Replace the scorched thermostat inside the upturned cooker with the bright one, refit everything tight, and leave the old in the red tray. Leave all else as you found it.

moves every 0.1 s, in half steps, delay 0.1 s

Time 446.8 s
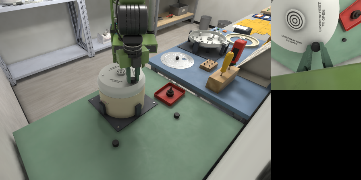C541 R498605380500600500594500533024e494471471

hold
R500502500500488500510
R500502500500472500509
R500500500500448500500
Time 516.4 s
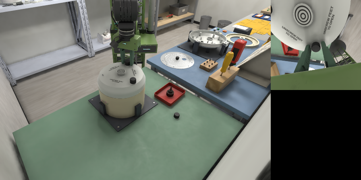C541 R492605414500600500405500531032e490457493

R500500500500418500500
R500500500500418500500
R500500500500418500500
R500500500500418500500
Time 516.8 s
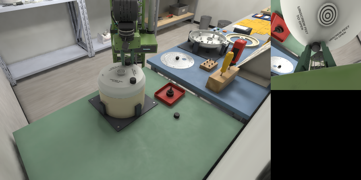C541 R492605414500600500405500470032e490457493

R500500500500418500500
R500500500500418500500
R500500500500418502500
R500500500500418502500
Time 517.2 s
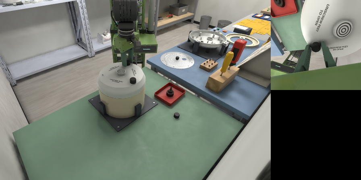C541 R492605414500600500440500420032e490457493

R500500500500418500500
R500500500500418500500
R500500500500418500500
R500500500500418500500
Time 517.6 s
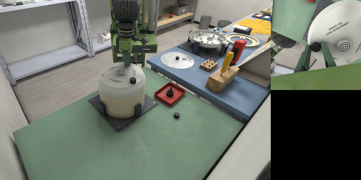C541 R492605414500600500499500400032e490457493

R500500500500418500500
R500498500500418500500
R500498500500418500500
R500500500500418500500
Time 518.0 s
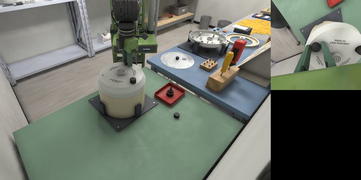C541 R492605414500600500557500418032e490457493

R500502500500418500500
R500500500500420500500
R500500500500440500500
R500500500500472500500
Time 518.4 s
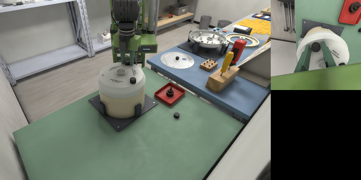C541 R492605414500600500594500467032e490457493

hold
hold
R500500500500502500485
hold
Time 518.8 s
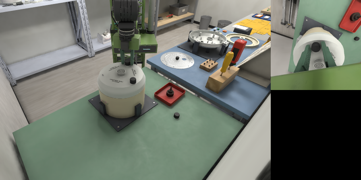C541 R492605414500600500598500479032e490457493

hold
hold
hold
hold
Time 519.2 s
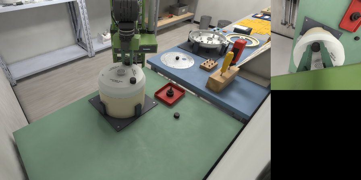C541 R492605414500600500598500478024e490457493

R500500500500508500490
R500500500500538500500
R500500500500566500500
R500500500500578500500
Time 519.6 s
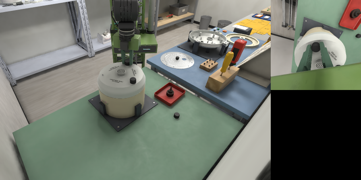C541 R492605414500600500594500466024e490457493

R500500500500582500500
R500500500500582500500
R500500500500580500500
R500500500500580500500
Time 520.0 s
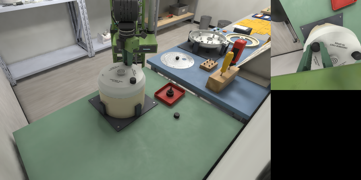C541 R492605414500600500558500418024e490457493

R500500500500582500500
R500500500500582500500
R500500500500582500500
R500500500500582500500
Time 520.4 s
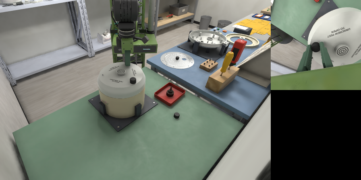C541 R492605414500600500500500400024e490457493

R500500500500580500500
R500500500500580500500
R500500500500582500500
R500500500500582500500
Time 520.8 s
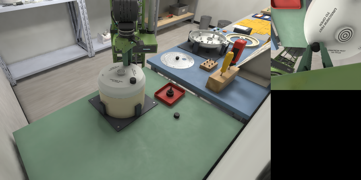C541 R492605414500600500442500418024e490457493

R500500500500580500500
R500500500500580500500
R500500500500582500500
R500500500500582502500
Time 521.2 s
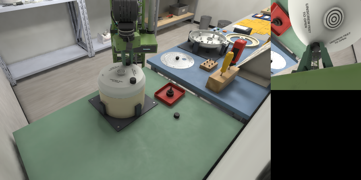C541 R492605414500600500406500467024e490457493

R500500500500582502500
R500500500500580500500
R500500500500580500500
R500500500500582500500
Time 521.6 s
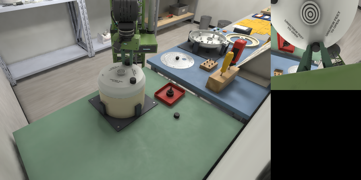C541 R492605414500600500404500528024e490457493

R500500500500582500500
R500500500500582500500
R502500500500582500500
R502500500500580500500
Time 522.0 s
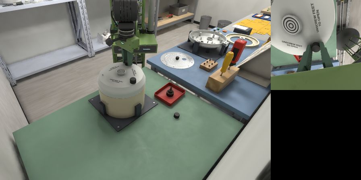C541 R492606414500600500438500579024e490457493

R500500500500580500500
R500500500500582500500
R502500500500582500500
R502500500500580500500
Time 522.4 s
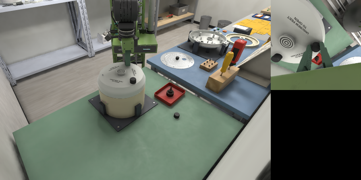C541 R492606414500600500495500600024e490457493

R502500500500580498500
R502500500500582498500
R502500500500582500500
R502500500500582500500
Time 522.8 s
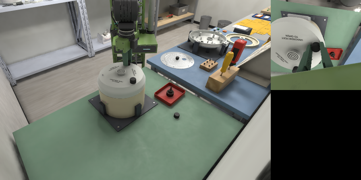C541 R492606414500600500554500584024e490457493

R502500500500582498500
R500500500500580498500
R500500500500560500500
hold
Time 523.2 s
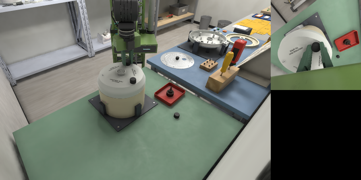C541 R492606414500600500593500538024e490457493

R502500500500506498500
hold
hold
R500500500500498500510
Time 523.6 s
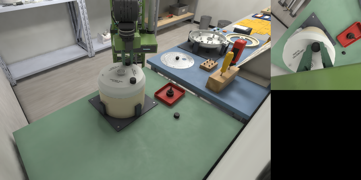C541 R492606414500600500596500526024e490457493

R500498500500488500508
R502498500500474498500
R500500500500450498500
R500500500500430500500
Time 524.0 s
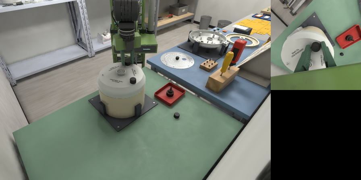C541 R492605414500600500593500536032e490457493

R500500500500420500500
R500500500500418500500
R500500500500420500500
R500500500500420500500
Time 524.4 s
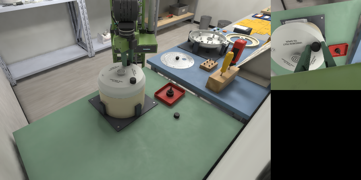C541 R492605414500600500559500581032e490457493

R500500500500418500500
R500500500500418500500
R500500500500420500500
R500500500500420500500
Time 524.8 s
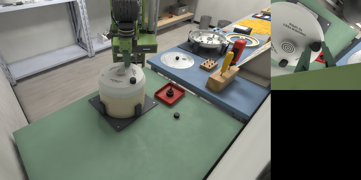C541 R492605414500600500501500600032e490457493

R500500500500420500500
R500500500500420500500
R500500500500418500500
R500500500500418500500
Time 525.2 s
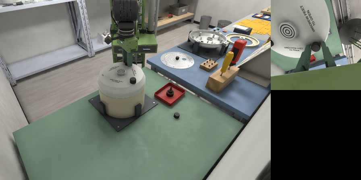C541 R492605414500600500444500583032e490457493

R500500500500420500500
R500500500500420500500
R500500500500418500500
R500500500500418502500
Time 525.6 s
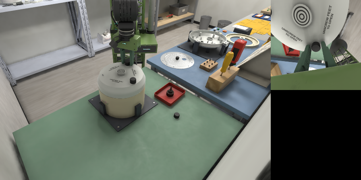C541 R492605414500600500406500535032e490457493

R500500500500420502500
R500500500500420500500
R500500500500420500500
R500500500500418500500
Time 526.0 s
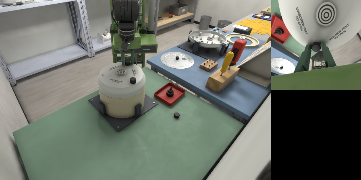C541 R492605414500600500403500474032e490457493

R500500500500418500500
R500500500500426500500
R500500500500454500500
hold
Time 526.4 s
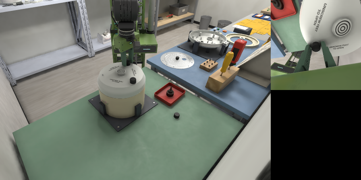C541 R492605414500600500435500424032e490457493

R500500500500498500500
hold
R500500500500500500468
hold
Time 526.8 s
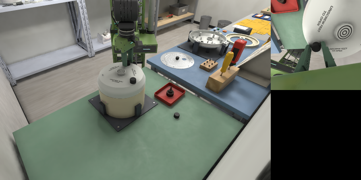C541 R492605414500600500441500420032e490457493

hold
hold
hold
hold
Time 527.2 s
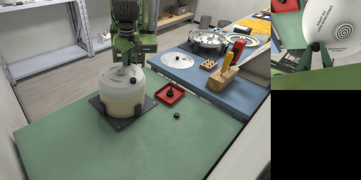C541 R492605414500600500441500420024e490457493

R500500500500506500500
R500500500500534500500
R500500500500564500500
R500500500500578500500
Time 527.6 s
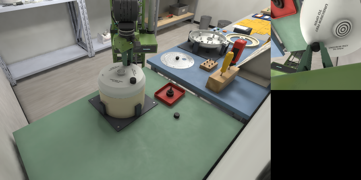C541 R492605414500600500427500431024e490457493

R500500500500580500500
R500500500500580500500
R500500500500580500500
R500500500500580500500
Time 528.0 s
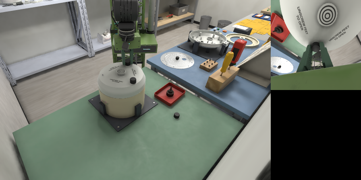C541 R492605414500600500401500485024e490457493

R500500500500580500500
R500500500500580500500
R500500500500580500500
R500500500500580500500
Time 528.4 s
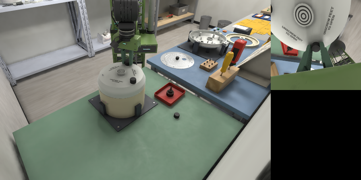C541 R492605414500600500410500544024e490457493

R500500500500580498500
R502500500500580500500
R502500500500580500500
R500498500500576500500
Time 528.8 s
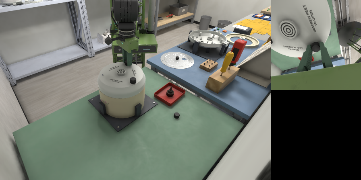C541 R492606414500600500452500587024e490457492

R500500500500490500500
hold
hold
hold
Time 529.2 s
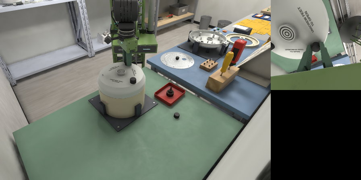C541 R492606414500600500455500589024e490457492

hold
R500500500500522500500
R500500500500546500500
R500500500500558500500
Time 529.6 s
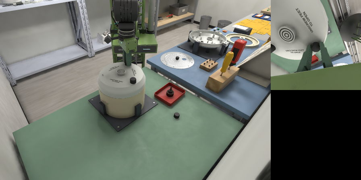C541 R492606414500600500465500594024e490457492

R500500500500558500500
R500500500500558500500
R500500500500560500500
R500500500500560500500
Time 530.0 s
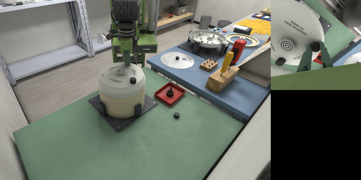C541 R492606414500600500506500600024e490457492

R500500500500560500500
R500500500500560502500
R500500500500556502500
R502500500500534500500
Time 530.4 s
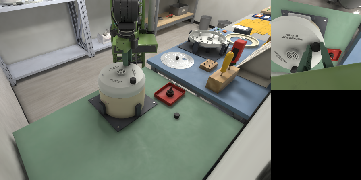C541 R492606414499600501548500588025e490457492

R500500500
hold
R500500500500504500500
hold
R500500500500504500512
hold
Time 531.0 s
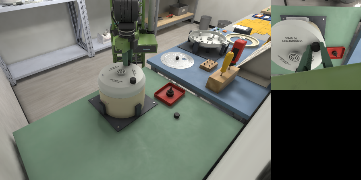C541 R492606414500600501555500584024e490457492

hold
hold
hold
hold
R506478497500496500500
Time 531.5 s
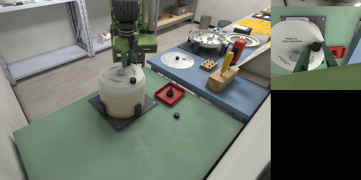C541 R492606414500600501556500583036e490457492

R515458489498490500500
R541462470498470500500
R571482447500448500500
R592496433502436500500
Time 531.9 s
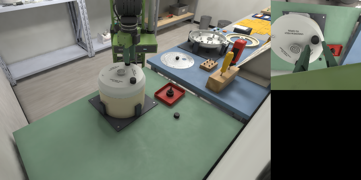C541 R496599411499600500547501588036e492456495

R596498431500432498500
R598500428500430498500
R599500426500428500500
R599502426500428500500
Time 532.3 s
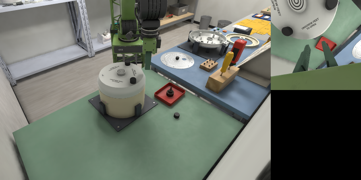C541 R517598396500600500498500600036e502462485

R598506428500426498500
R592520433498422498500
R584540438498418498500
R566566452500416500500
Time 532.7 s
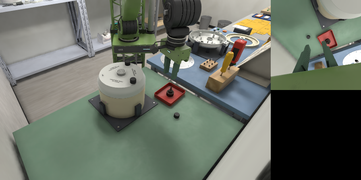C541 R538600380500600500444500583036e514472473

R547586465500416500500
R526604481500420498500
R511614491498426498500
R504610498498440498500
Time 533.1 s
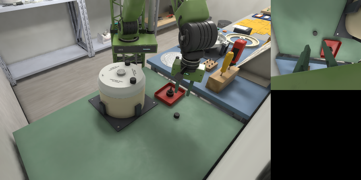C541 R549618373500600501406500534036e522484460

R500598502500458500500
R498576500500478500500
R500554500
R500530502
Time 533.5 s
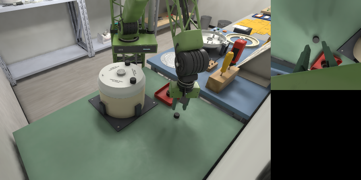C541 R550639372500600500400500501036e526494450

R500516500
hold
R500500500
hold
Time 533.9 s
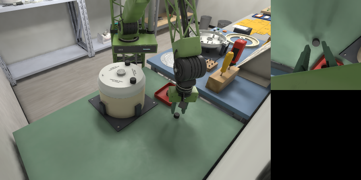C541 R550644372500600500400500501036e526496448

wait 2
R500514500
R500526500
R500528498
R500522500
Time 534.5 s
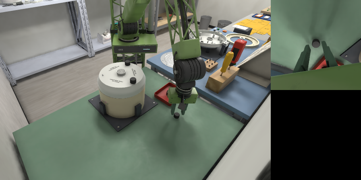C541 R550647372500600500400500501036e527498447

R500518500
R500512500
R500504500
hold
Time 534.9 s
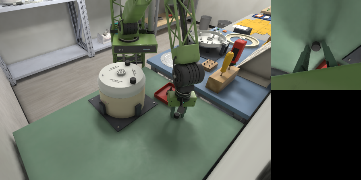C541 R550651372500600500400500501036e527500445

hold
R500500500
hold
hold
R500500500500500500482
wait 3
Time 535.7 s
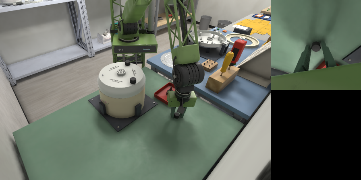C541 R550651372500600500400500501028e527500445

hold
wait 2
R500500500500500500490
hold
hold
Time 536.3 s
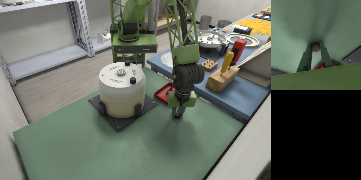C541 R550651372500600500400500501024e527500445

hold
hold
R500470500
R500438500500496500500
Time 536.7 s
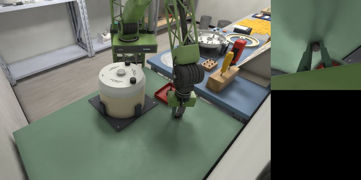C541 R550650372500600500400500501024e527500445

R500410502500476500500
R500398500500454500500
R500386500500440500500
R498384500500430500500
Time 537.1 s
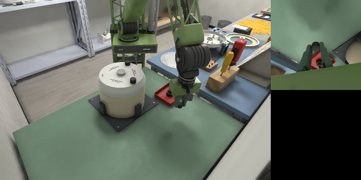C541 R550630372500600500403500477024e525491453

R488392501500426500500
R476400506500424500500
R461418510500424502500
R447438513500426502500
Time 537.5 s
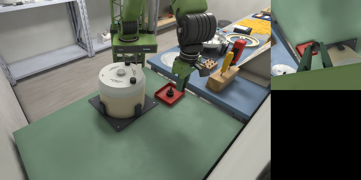C541 R546607373501600500430500428024e520480464

R431458515502430500500
R419474518500432500500
R412484521500432500500
R404492523500432500500
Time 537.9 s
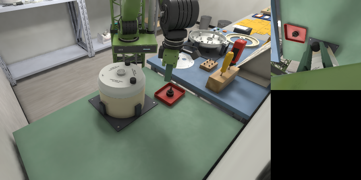C541 R530598377501600500477500403024e511472471

R398498522500434502500
R396502524500434502500
R398500524500434500500
R396498524500434500500
